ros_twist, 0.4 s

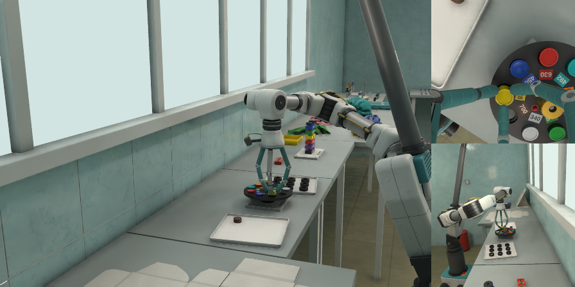R 515 -36 891, 0 0 -100, 28 -96 0, 20, tips 0 -14 199, 14 9 199, -16 10 199. Base. Camera -80 1295 1361, 51 -84 -21, -86 -51 -2

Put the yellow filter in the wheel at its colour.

twist: {linear: {x: -0.002, y: 0.000, z: -0.016}, angular: {x: 0.00, y: 0.00, z: 0.00}}
gripper: {position: 0.005}
thumb: {thumb_x: 0.000, thumb_y: -0.018, thumb_z: 0.005}
index: {index_x: 0.025, index_y: 0.015, index_z: 0.010}
middle: {middle_x: -0.028, middle_y: 0.018, middle_z: 0.010}
cmd_vel: {linear: {x: 0.000, y: 0.000}, angular: {z: 0.000}}
